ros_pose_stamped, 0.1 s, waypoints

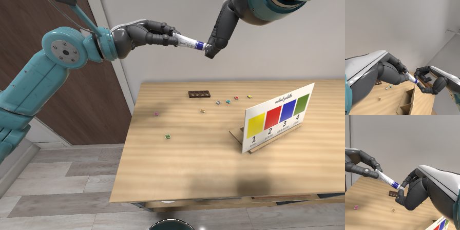R 519 -64 1105, 32 30 -90, 94 -24 25, 1, tips 18 35 107, 18 57 108, 6 45 63. L 534 18 1124, -21 -97 -11, -97 22 -9, 0, tips 15 -40 124, 23 -53 125, 6 -52 125. Base. Head 3 47. Camera 221 4 1201, 68 3 -73, 5 -100 0
right_pose: {position: {x: 0.5190, y: -0.0641, z: 1.1046}, orientation: {x: -0.755, y: -0.616, z: -0.224, w: 0.016}}
right_gripper: {position: 0.0009}
right_thumb: {thumb_x: 0.0179, thumb_y: 0.0348, thumb_z: 0.1067}
right_index: {index_x: 0.0184, index_y: 0.0569, index_z: 0.1082}
right_middle: {middle_x: 0.0063, middle_y: 0.0445, middle_z: 0.0628}
left_pose: {position: {x: 0.5342, y: 0.0181, z: 1.1242}, orientation: {x: 0.439, y: -0.600, z: 0.443, w: 0.501}}
left_gripper: {position: 0.0000}
left_thumb: {thumb_x: 0.0153, thumb_y: -0.0400, thumb_z: 0.1244}
left_index: {index_x: 0.0233, index_y: -0.0532, index_z: 0.1248}
left_middle: {middle_x: 0.0058, middle_y: -0.0516, middle_z: 0.1251}
base: {forward: 0.0000, left: 0.0000, turn_left: 0.000}
head: {pan: 0.051, tilt: 0.820}

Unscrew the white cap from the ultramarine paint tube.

right_pose: {position: {x: 0.5191, y: -0.0638, z: 1.1046}, orientation: {x: -0.755, y: -0.616, z: -0.224, w: 0.016}}
right_gripper: {position: 0.0000}
right_thumb: {thumb_x: 0.0192, thumb_y: 0.0498, thumb_z: 0.0993}
right_index: {index_x: 0.0224, index_y: 0.0409, index_z: 0.0962}
right_middle: {middle_x: 0.0063, middle_y: 0.0446, middle_z: 0.0628}
left_pose: {position: {x: 0.5347, y: 0.0183, z: 1.1252}, orientation: {x: 0.512, y: -0.540, z: 0.376, w: 0.552}}
left_thumb: {thumb_x: 0.0163, thumb_y: -0.0524, thumb_z: 0.1191}
left_index: {index_x: 0.0223, index_y: -0.0484, index_z: 0.1229}
left_middle: {middle_x: 0.0053, middle_y: -0.0440, middle_z: 0.1213}
base: {forward: 0.0002, left: 0.0000, turn_left: 0.000}
